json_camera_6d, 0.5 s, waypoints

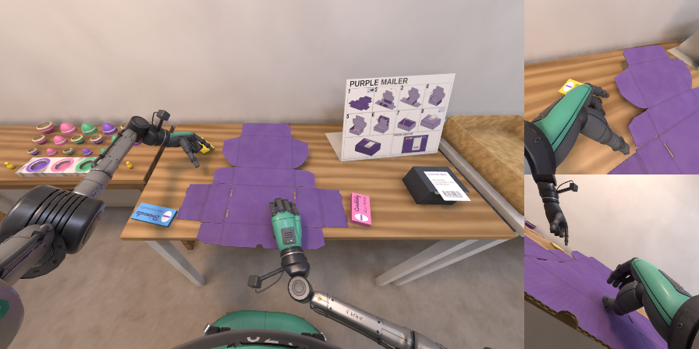R 37 117 591, -13 -21 97, -10 -97 -23, 26, tips 15 28 124, 21 69 125, 4 69 125, -12 70 122, -28 72 109. L -217 -71 711, 63 68 37, -21 61 -76, 72, tips 15 12 123, 15 -106 123, 6 -43 74, -10 -40 66, -21 -39 60. Base. Head 3 43. Camera 550, 0 -66 -75
{"right": {"position": [0.037, 0.117, 0.591], "rotation": [-0.987, 0.125, -0.101, -0.100, -0.969, -0.226], "gripper": 0.026, "thumb": [0.015, 0.028, 0.124], "index": [0.021, 0.069, 0.125], "middle": [0.004, 0.069, 0.125], "ring": [-0.012, 0.070, 0.122], "little": [-0.028, 0.072, 0.109]}, "left": {"position": [-0.217, -0.071, 0.711], "rotation": [0.746, -0.407, -0.528, -0.207, 0.611, -0.764], "gripper": 0.072, "thumb": [0.015, 0.012, 0.123], "index": [0.015, -0.106, 0.123], "middle": [0.006, -0.043, 0.074], "ring": [-0.010, -0.040, 0.066], "little": [-0.021, -0.039, 0.060]}, "base": [0.000, 0.000, 0.000], "head": [0.054, 0.758]}

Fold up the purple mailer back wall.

{"right": {"position": [0.037, 0.121, 0.594], "rotation": [-0.987, 0.127, -0.101, -0.102, -0.970, -0.221], "gripper": 0.041, "thumb": [0.015, 0.012, 0.125], "index": [0.021, 0.069, 0.125], "middle": [0.004, 0.069, 0.125], "ring": [-0.012, 0.070, 0.122], "little": [-0.028, 0.072, 0.109]}, "left": {"position": [-0.165, -0.050, 0.753], "rotation": [0.715, -0.478, -0.511, -0.139, 0.619, -0.773], "gripper": 0.072, "thumb": [0.015, 0.012, 0.123], "index": [0.015, -0.106, 0.123], "middle": [0.006, -0.043, 0.075], "ring": [-0.010, -0.040, 0.066], "little": [-0.022, -0.039, 0.061]}, "base": [0.000, 0.000, 0.000], "head": [0.054, 0.757]}
